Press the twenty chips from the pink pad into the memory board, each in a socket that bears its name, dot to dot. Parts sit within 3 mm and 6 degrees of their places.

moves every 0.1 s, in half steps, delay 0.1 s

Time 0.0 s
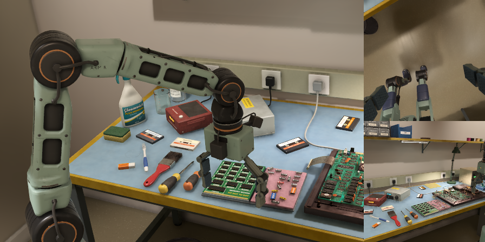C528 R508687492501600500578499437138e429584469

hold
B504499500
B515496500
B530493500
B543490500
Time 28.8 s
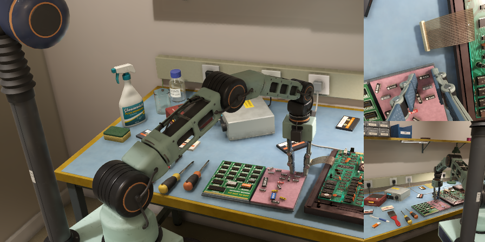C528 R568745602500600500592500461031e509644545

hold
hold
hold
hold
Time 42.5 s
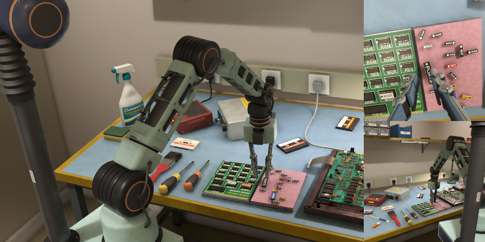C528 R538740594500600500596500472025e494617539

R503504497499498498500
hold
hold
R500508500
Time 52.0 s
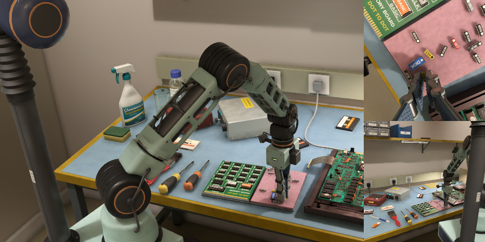C528 R550746569500600501562499579007e509616518

hold
R500484500
R500472500500508500500
R499480498500542500500
R500494500498578501500
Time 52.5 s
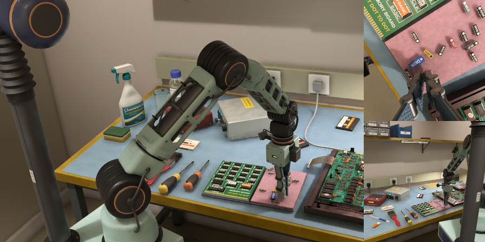C528 R550742569500600501564499577007e508615518

R500500500498596501500
R500500500499598498500
R500500500499598498500
R500500500499598498500
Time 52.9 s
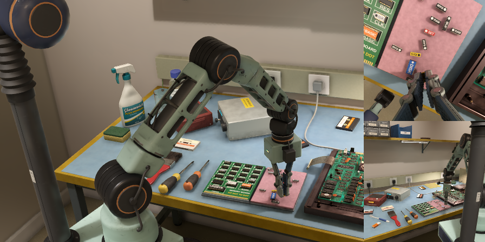C528 R550742569500600501598499521007e503613523

R500500500500600500500
R500500500500598500500
R500500500500598500500
R498498501498596501500
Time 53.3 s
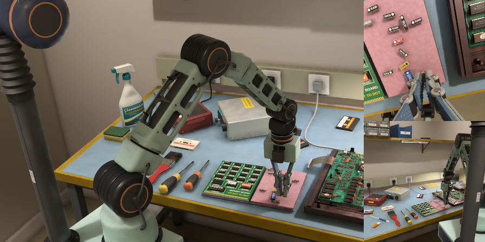C528 R550742569501600500586499449007e498612529

R490490510498574501500
R479484525499550498500
R464486542499540498500
R450496556500538500500
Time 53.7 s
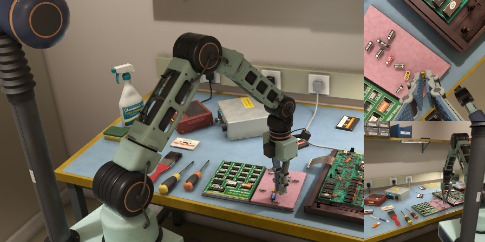C528 R548740572501600500545499411007e493612534

R441502568500538500500
R437502571500538500500
R434500574500538500500
R435500575500540500500
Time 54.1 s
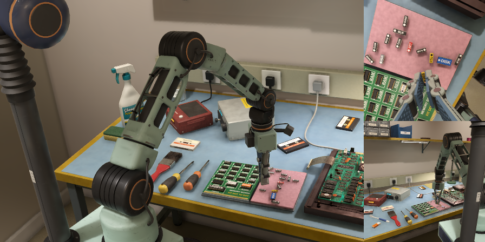C528 R535739586500600499517499401007e484612543

R433500577500540500500
R434500574500540500500
R444506561500538500500
R459512548502538499500
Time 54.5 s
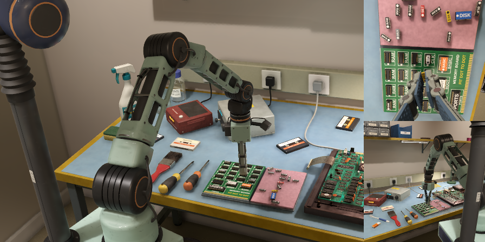C528 R521739602500600499487499401007e473615552

R474516531503534500500
R487516516501526502500
R495510507500516500500
hold
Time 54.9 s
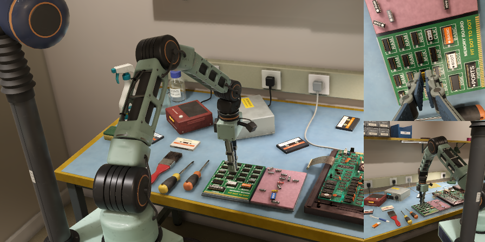C528 R514742610500600499463500407007e469619557

hold
hold
hold
hold
R500504500
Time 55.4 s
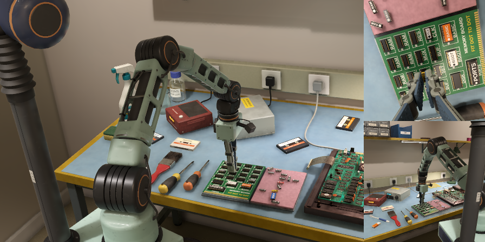C528 R514743610500600499460500408007e468620557

R500510500
R500512500
R500514500
R500522500
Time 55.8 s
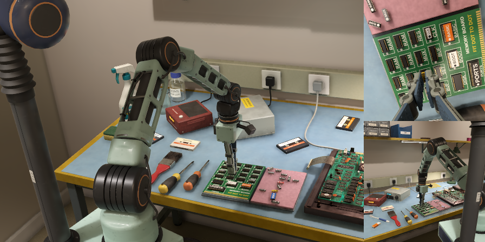C528 R514745610500600499460500408007e469620558

R500534500
R500540500
R500540500
R500528500
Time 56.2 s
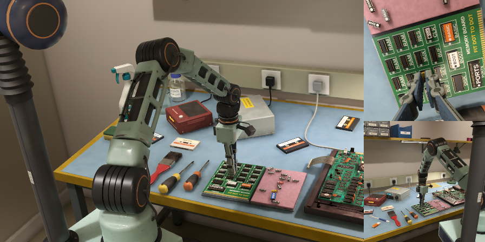C528 R514745610501600500460500408007e469621558

R500512500
R500502500
R500496500
R500494500
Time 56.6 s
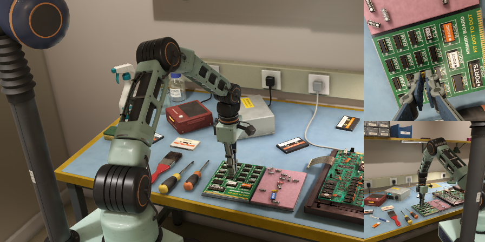C528 R514745610500600499460500408007e469621558

hold
hold
R500494500500500500510
R500494500500500500508
hold
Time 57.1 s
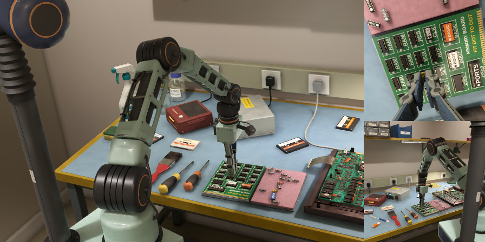C528 R514745610500600499460500408009e469621558

hold
R500496500
R500484500
R507476497
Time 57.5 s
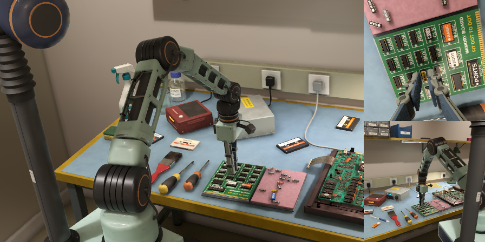C528 R514743610500600499460500408015e468620557

R521476491500498500500
R540484486500496500504
R559494478
R574500471498498501500
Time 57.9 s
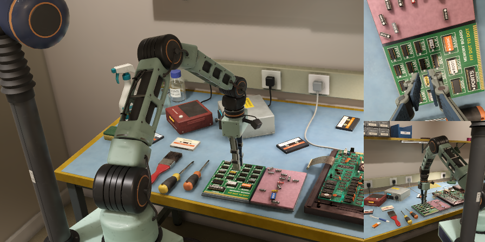C528 R520739608501600499462500407019e470618555

R585500468501496502500
R592500467501496502500
R592502465500496500500
R591502466
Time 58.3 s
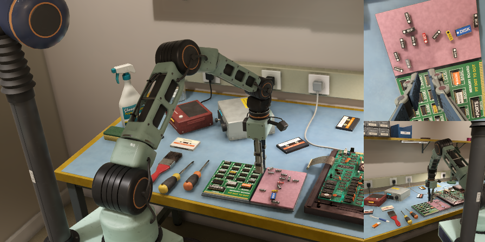C528 R539739600499600499464499407019e481622553

R591500466500498500500
R586502470502496499500
R570510475
R546514484499496498500
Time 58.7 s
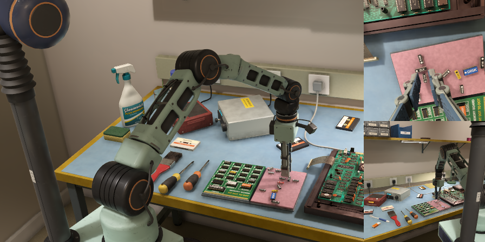C528 R559739593500600500467500406019e493628549

R527514492
R513510494
hold
R500500500
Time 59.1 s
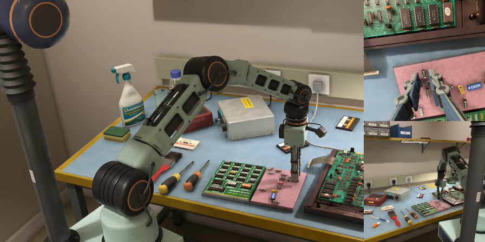C528 R564742591500600499468499405019e498632549

hold
hold
R500510500
R500518500500498500500
R500518500
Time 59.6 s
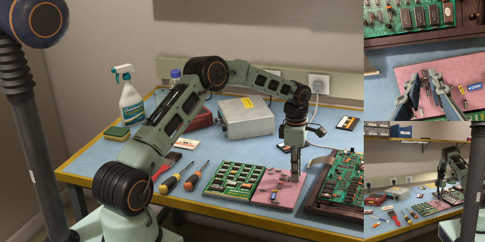C528 R564742591500600499468499405019e498633549

R500514500
hold
hold
R500500500500500500481
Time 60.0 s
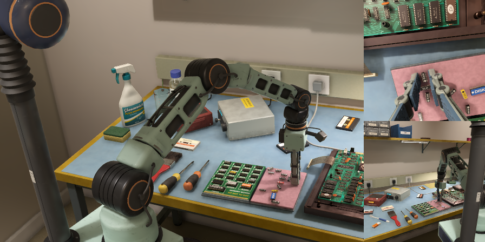C528 R564746591500600499469499405019e499634549

hold
hold
hold
hold
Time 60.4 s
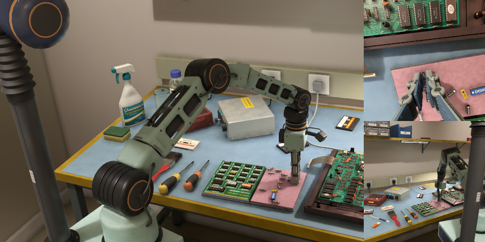C528 R564746591500600499469499405008e499634549

hold
hold
hold
R500486500
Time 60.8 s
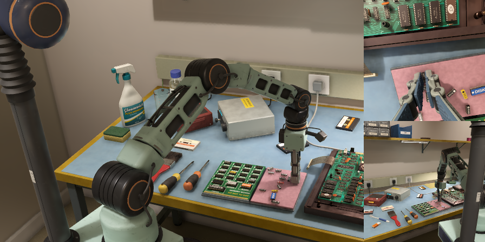C528 R564746591500600499469499405007e499634549

R498472501
R486468508500502500500
R474476518500504500500
R457486532
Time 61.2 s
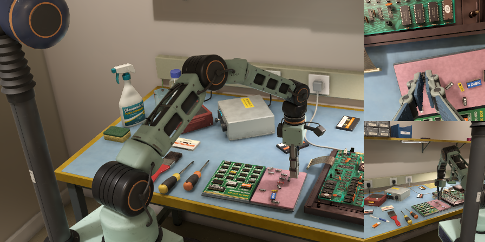C528 R562740592500600499468499405007e497631549

R440496543500504500500
R427502553
R421500558500504500500
R418498558
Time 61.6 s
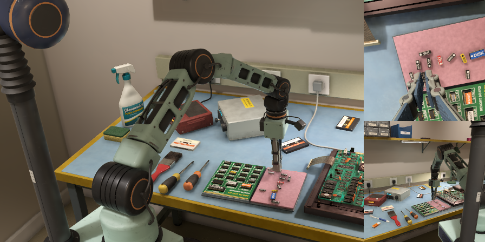C528 R548739603500600499466499406007e489628553

R418500558500502500500
R418500558501504502500
R423502554
R434506548501504502500
